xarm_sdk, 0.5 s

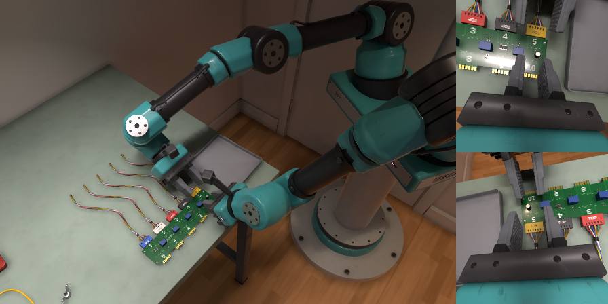R 737 75 36, -47 74 -48, 85 53 0, 34. L 701 132 24, 40 -63 -67, -84 -54 0, 23. Camera 826 584 799, -21 -59 -78, -94 34 0
right.set_servo_cartesian([737.3, 74.9, 36.5, -179.5, -61.3, 121.8])
right.set_gripper_position(306)
left.set_servo_cartesian([700.6, 132.2, 23.9, -180.0, -47.9, -57.6])
left.set_gripper_position(207)

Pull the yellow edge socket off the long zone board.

right.set_servo_cartesian([737.2, 74.8, 23.7, -179.6, -61.3, 121.8])
left.set_servo_cartesian([700.6, 132.1, 23.9, -180.1, -47.9, -57.4])
left.set_gripper_position(0)
